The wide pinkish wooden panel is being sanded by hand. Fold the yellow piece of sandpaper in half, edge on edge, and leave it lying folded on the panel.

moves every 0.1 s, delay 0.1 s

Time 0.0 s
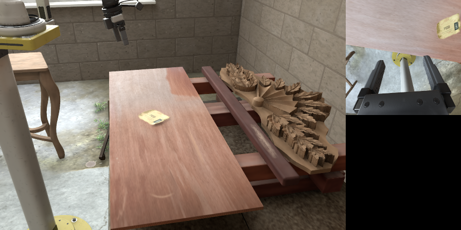C530 R455585526521598502548492413068

hold
R502502498499502500500
R504505494499505500500
R507508488498509500500
R511511483496513499500
R514514479495517498500
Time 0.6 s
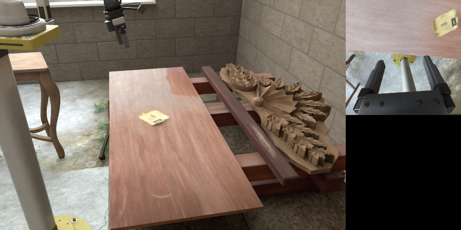C530 R458588523521598497539489408068

R516517475495520497500
R517518472495521496500
R517517472495521495500
R517517472496521494500
R517518472497521493500
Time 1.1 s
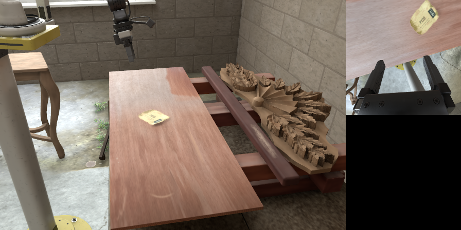C530 R467597509523595480502479402068

R517518472497521492500
R517518472498521490500
R516518473499520489500
R516518474500520489500
R515519474501519489500
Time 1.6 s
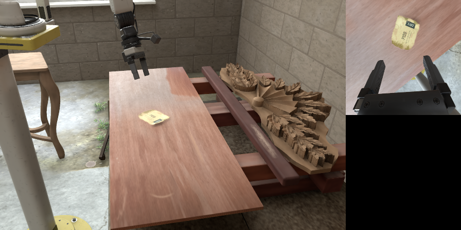C530 R476607494529590467462479410068

R514520475503519488500
R512519478504517488500
R510517481504515489500
R507513486504512491500
R505509490503508493500
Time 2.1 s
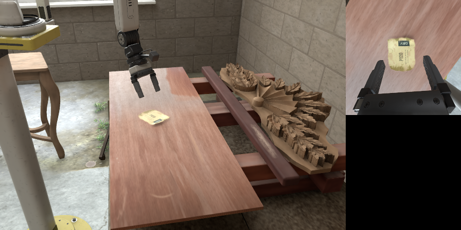C530 R482617482535585462433495426068

R503506494502505496500
hold
hold
R500501501
R500507501
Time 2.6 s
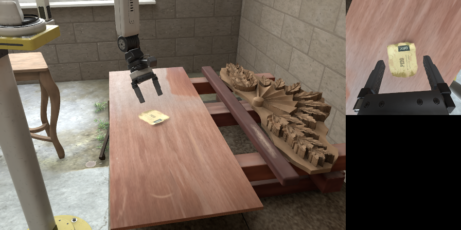C530 R484619479537585462428500430068

R501515502
R502525503
R503531504
R502528504
R502520503
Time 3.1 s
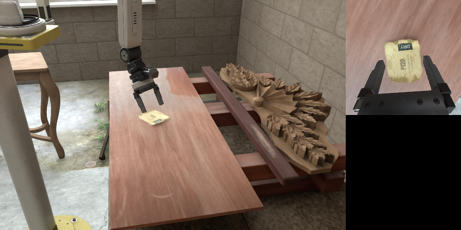C530 R485631481537585462428500430068

R501510502
hold
hold
hold
R500501500500500500496
R500503500
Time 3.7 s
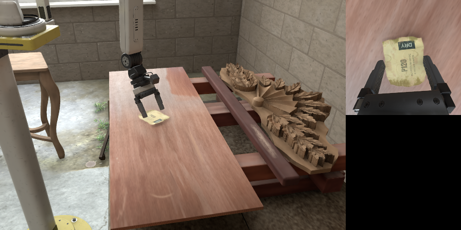C530 R485634482537585462428500430068

R500504500
R500505500
R500506500
R500506500
R500505500
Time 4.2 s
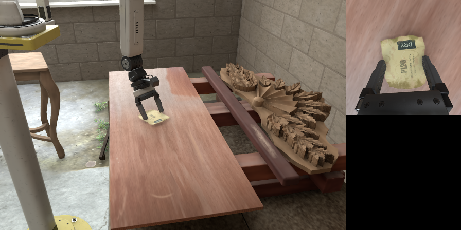C530 R485637482537585462428500430064

R500500500
hold
hold
hold
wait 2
R500503500
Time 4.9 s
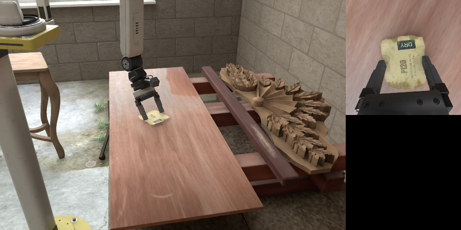C530 R485637482537585462428500430064

R500505500
R500506500
R500506500500500500495
hold
R499506500500500501495
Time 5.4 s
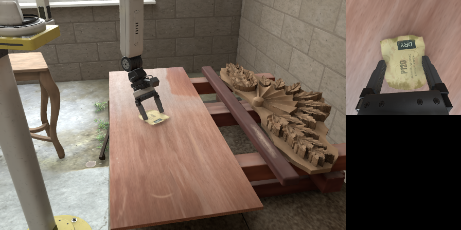C530 R485637482538584461428500430061

hold
R499506499501500501495
hold
hold
hold
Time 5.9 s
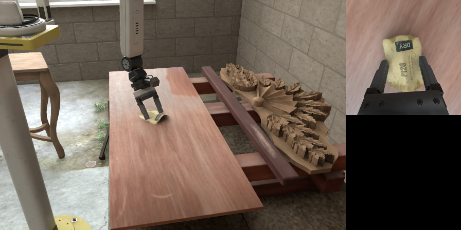C530 R485637482538584461428500430054

R499505499
R499503499500500501495
R499502499
R499500499500500500496
hold
R500500500
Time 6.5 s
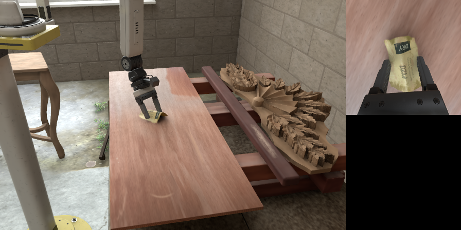C530 R485637482537584461428500430046

hold
R500500500500500500497
hold
R500500500
hold
R500500500501500500495
hold
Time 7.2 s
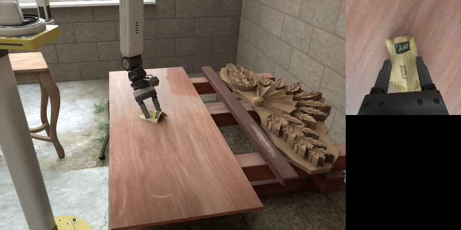C530 R485637482537584461428500430043

R500500500
hold
R500500500500500500493
R500499500
R500499500500500500492
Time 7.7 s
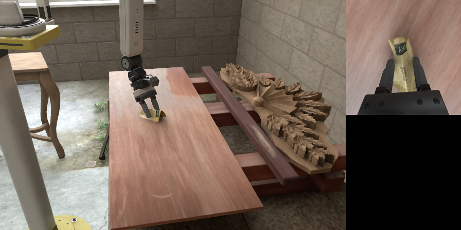C530 R485636482537585462428500430032

R500498500
R500497500500500500490
R500496500500500500490
R500494500500500500493
R500490500500500500493
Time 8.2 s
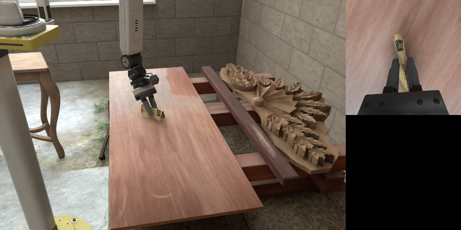C530 R485635482537585462428500430006

R500491500500500500495
R500496500
hold
hold
R501499500504504496500
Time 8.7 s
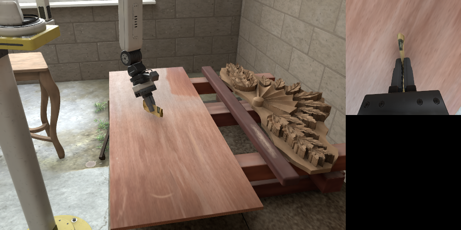C530 R485632482537585462428500430002

R501499501508509491500
R501499501511513486500
R501499500512515483500
R501500499513517480500
R499502499513519477500
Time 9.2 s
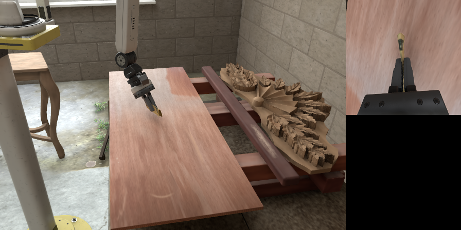C530 R485631482549581467419528449002

R496504499511518476500
R494505498509516478500
R492506497507513483500
R490507497504509489500
R492505498502505494500
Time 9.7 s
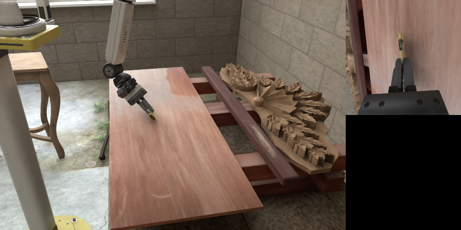C530 R483633481566566464425563478002

R497499499501502498510
R499495500500500500508
R496495499499500502522
R492495498499500503500
R489496497499500504528
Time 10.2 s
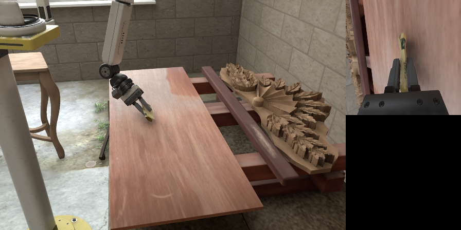C530 R480633480567563462427566482011

R485497497499500506500
R483499496498500508506
R485498497496495512500
R488496499494487518500
R493492502492481522500
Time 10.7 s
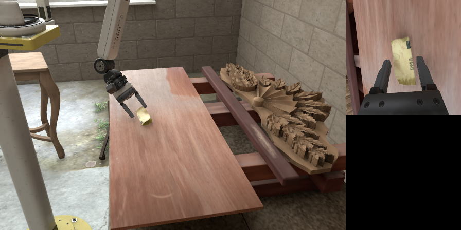C530 R472631479558572462418552474045

R497490504489478523500
R500491505487477523500
R501493505486479521500
R502495504489483516500
R502497503493489510500
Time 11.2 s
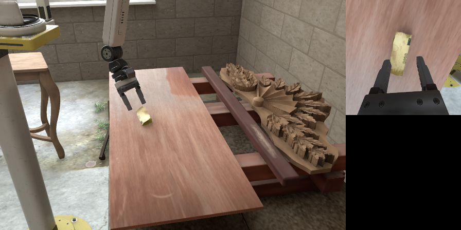C530 R471627481540584463423508436045

R502499502496494505500
hold
hold
R500501501500500499460
R498503505499500499460
